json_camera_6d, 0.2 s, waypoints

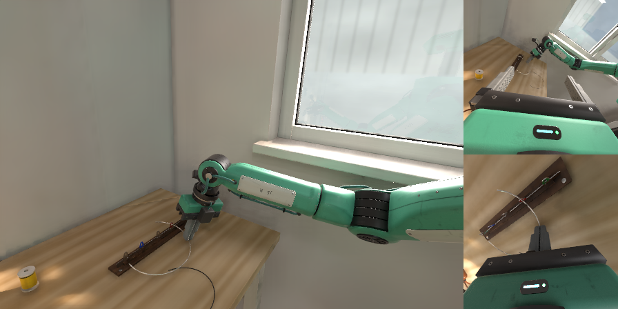R -119 222 645, -37 88 30, 76 11 64, 1. L -320 100 206, 52 -8 85, 84 -15 -52, 110. Camera 435, 5 -95 -30
{"right": {"position": [-0.119, 0.222, 0.645], "rotation": [-0.530, -0.465, 0.709, 0.761, 0.109, 0.640], "gripper": 0.001}, "left": {"position": [-0.320, 0.100, 0.206], "rotation": [-0.168, -0.986, 0.015, 0.838, -0.151, -0.524], "gripper": 0.110}}

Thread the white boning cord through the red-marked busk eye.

{"right": {"position": [-0.131, 0.217, 0.654], "rotation": [-0.644, -0.471, 0.602, 0.683, 0.000, 0.730], "gripper": 0.000}, "left": {"position": [-0.320, 0.100, 0.206], "rotation": [-0.168, -0.986, 0.014, 0.839, -0.150, -0.524], "gripper": 0.110}}
